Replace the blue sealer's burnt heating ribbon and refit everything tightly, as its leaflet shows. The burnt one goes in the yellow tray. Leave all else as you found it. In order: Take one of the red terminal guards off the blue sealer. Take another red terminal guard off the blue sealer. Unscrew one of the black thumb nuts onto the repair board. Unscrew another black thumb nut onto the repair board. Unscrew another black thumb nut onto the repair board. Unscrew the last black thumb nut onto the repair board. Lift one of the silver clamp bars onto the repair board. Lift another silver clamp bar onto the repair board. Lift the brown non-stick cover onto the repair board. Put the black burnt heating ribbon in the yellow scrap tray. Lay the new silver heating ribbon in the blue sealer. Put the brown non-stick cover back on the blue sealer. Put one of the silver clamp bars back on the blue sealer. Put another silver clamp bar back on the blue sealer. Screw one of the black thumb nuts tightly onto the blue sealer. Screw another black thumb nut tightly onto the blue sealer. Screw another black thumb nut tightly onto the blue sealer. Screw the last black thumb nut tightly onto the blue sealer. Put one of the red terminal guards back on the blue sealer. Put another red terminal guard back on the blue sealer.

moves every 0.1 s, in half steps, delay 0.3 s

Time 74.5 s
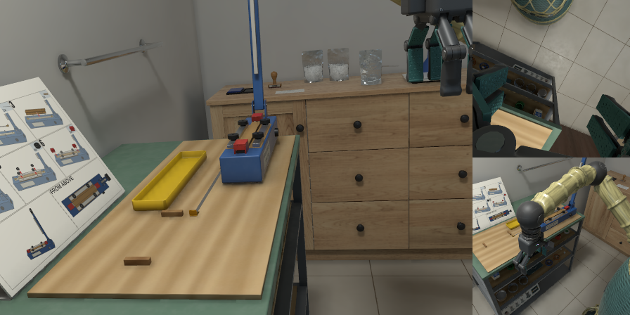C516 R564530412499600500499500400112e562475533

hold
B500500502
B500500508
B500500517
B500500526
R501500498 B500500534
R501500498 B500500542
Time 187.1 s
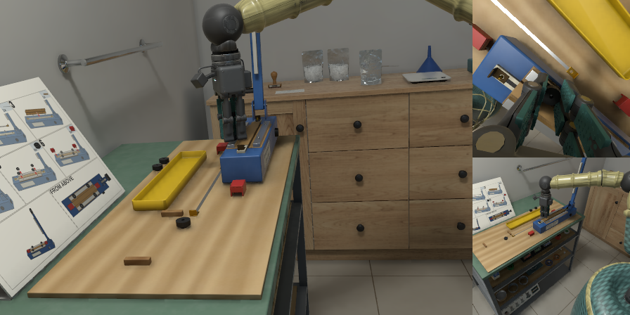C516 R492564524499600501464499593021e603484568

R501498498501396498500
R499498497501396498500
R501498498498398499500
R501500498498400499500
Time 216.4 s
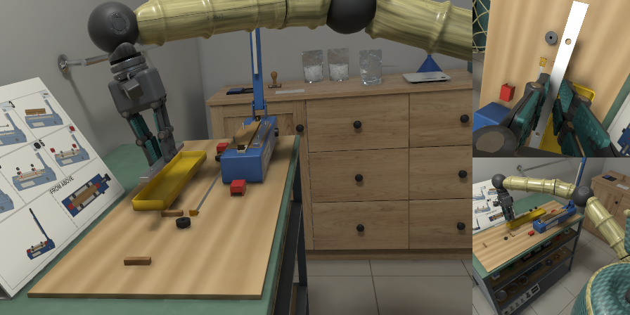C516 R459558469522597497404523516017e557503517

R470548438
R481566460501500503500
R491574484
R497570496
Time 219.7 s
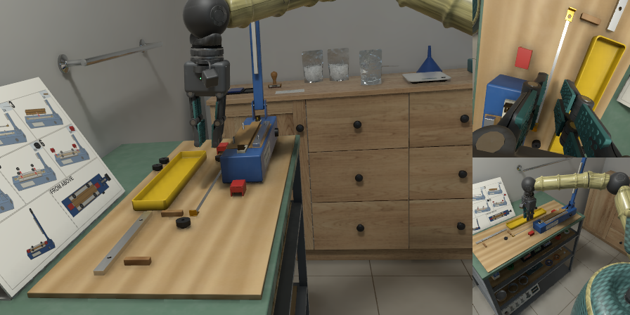C516 R484558500488599503402488517022e593487562

R568500601501500510500
R564506596501500510500
R560510591502500508500
R543516567503500506500
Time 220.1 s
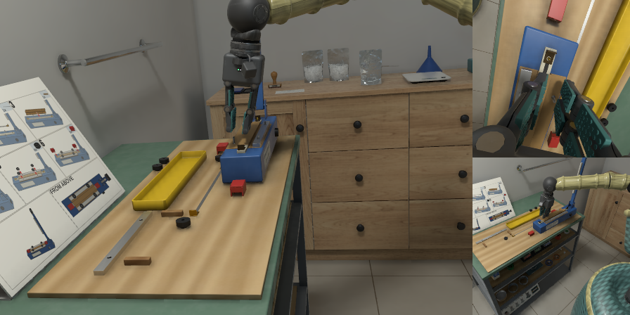C516 R500558523480598503403480516022e616489580

R526518539502500505500
R512512516
R504504505
hold
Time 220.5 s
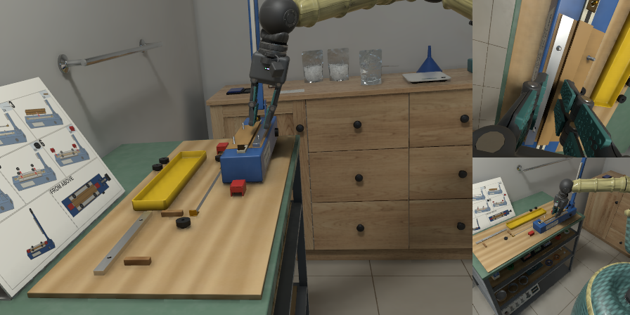C516 R509561538474597505405474516022e630492588

hold
R498508499
R496516498
R496518498
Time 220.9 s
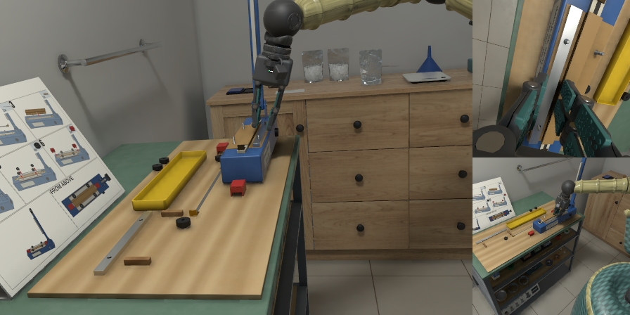C516 R510562539474596505405474516022e633494590

R498514499
R500508500
R500504500
hold
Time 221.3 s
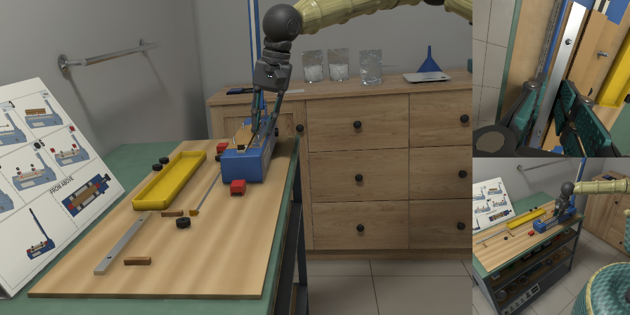C516 R510565539474596505405474516022e632494590

R500502500500500500497
hold
R501504498500500500497
hold
R503504499
